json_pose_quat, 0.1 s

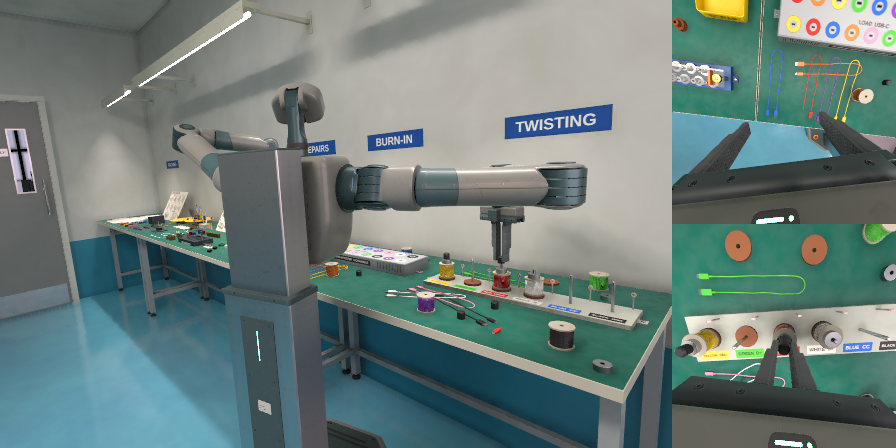R 425 -496 122, 0 0 -100, -46 -89 0, 20. L 430 447 283, 0 0 -100, 0 -100 0, 128. Base. Camera -865 -707 456, 83 53 -16, 53 -84 -6
{"right": {"position": [0.425, -0.496, 0.122], "rotation": [0.000, 0.971, -0.237, 0.000], "gripper": 0.020}, "left": {"position": [0.430, 0.447, 0.283], "rotation": [0.000, 1.000, 0.001, -0.001], "gripper": 0.128}, "base": [0.000, 0.000, 0.000]}

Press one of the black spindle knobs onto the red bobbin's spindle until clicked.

{"right": {"position": [0.425, -0.497, 0.108], "rotation": [0.001, 0.971, -0.237, 0.001], "gripper": 0.000}}
